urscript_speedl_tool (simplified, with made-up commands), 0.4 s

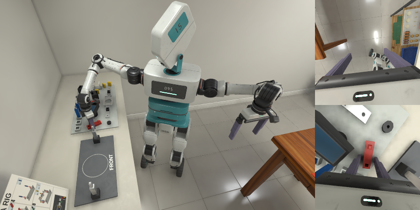R -448 965 825, 0 100 0, 59 0 -81, 52. L 453 640 518, 0 100 0, -96 0 -26, 128. Base. Camera 989, 3 67 74, 100 -4 0

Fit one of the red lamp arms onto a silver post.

right: speedl(in_tool([0.000, 0.000, 0.000, 0.00, 0.00, 0.00]), a=5)
right: rq_move(229)
left: speedl(in_tool([0.000, 0.000, 0.000, 0.00, 0.00, 0.00]), a=5)
left: rq_move(0)
set_base([0.000, 0.000, 0.000])
